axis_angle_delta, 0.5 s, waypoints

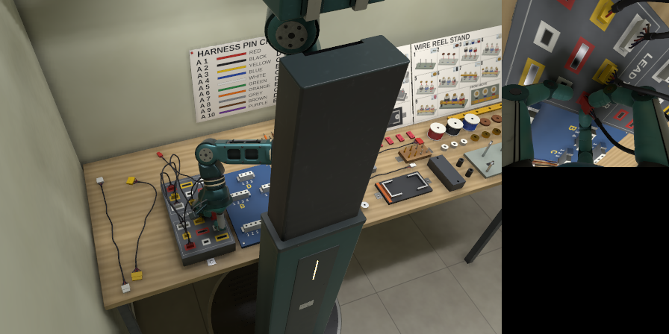R 121 184 825, 10 6 -99, 100 0 10, 21, tips 0 -28 136, 12 7 130, -13 8 131. Base. Camera -630 386 1924, 61 -26 -75, -38 -93 2

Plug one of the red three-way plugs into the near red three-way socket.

position: -0.2 -0.1 -0.2; rotation: -0.71 -0.70 0.06 0.3; gripper: 2.0; thumb: 0.0 0.0 0.4; index: 0.0 0.0 0.1; middle: 0.1 0.0 0.3
base: 0.0 0.0 0.0
